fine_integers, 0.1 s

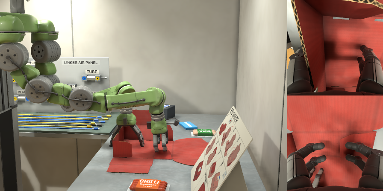R 673 -35 23, 12 24 -96, -5 -97 -24, 47, tips 18 -32 131, 18 32 131, -18 35 132, -18 -31 131. L 503 50 13, 2 0 -100, 100 -2 2, 126, tips 18 74 147, 18 -73 147, -18 -73 147, -18 74 147. Base. Camera 702 -1568 531, -7 98 -17, 100 7 -1
67329,-3516,2286,-28925,882,-1723,4716,1841,-3155,13104,1842,3161,13070,-1842,3492,13213,-1842,-3132,13065,50315,4991,1330,22366,21872,152,12610,1829,7360,14658,1842,-7311,14693,-1842,-7346,14721,-1842,7362,14671,0,0,0

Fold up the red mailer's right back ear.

67438,-3229,1539,-28886,886,-1782,4706,1842,-3152,13104,1842,3125,13099,-1842,3392,13112,-1842,-3135,13133,49761,5067,-551,22692,22047,-402,11596,1730,6670,14895,1842,-7106,14796,-1842,-7207,14801,-1842,6864,14781,2,-1,5
